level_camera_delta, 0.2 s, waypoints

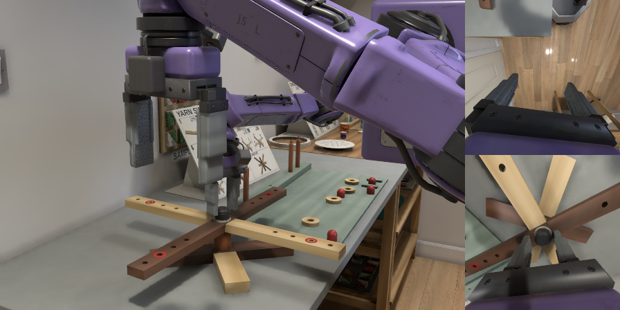R -21 368 1018, -1 100 0, -77 0 -64, 46. L -63 136 515, 0 100 0, 78 0 -62, 94. Base. Camera 490, 0 24 97, 100 0 0

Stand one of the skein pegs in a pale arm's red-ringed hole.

R517471547500494499500 L500500500 B500500500
